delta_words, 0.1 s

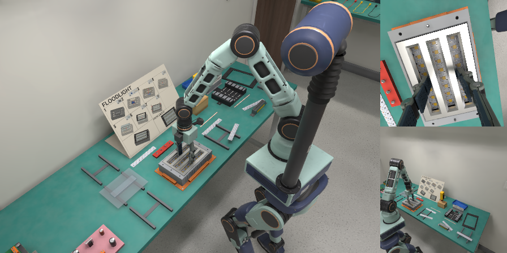R -34 1046 907, 0 100 0, 77 0 -63, 56. Base. Camera 1112, -1 69 72, 100 1 0

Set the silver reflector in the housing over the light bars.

R down 4 tipaway 0 close 9 B500500500
